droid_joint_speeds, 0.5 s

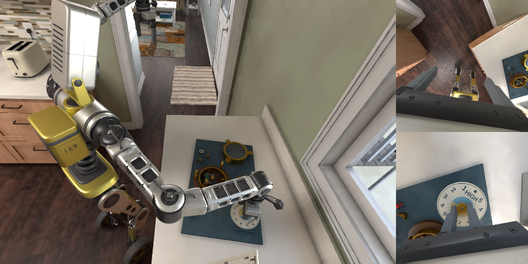R joints 106 100 -106 72 -92 89 30, 269 -670 85, 0 0 -100, -84 -54 0, 23. L joints 140 7 -128 36 -39 115 -156, 487 154 465, 0 0 -100, 0 -100 0, 110. Torso joints 461. Base. Camera -151 -737 846, 56 45 -69, 67 -74 6

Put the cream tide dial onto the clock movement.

[0.05, 0.02, 0.26, 0.89, 0.04, 0.36, -0.22, 0.87, 0.00, 0.00, 0.00, 0.00, 0.00, 0.00, 0.00, 0.00, 0.000, 0.000, 0.000, 0.000]
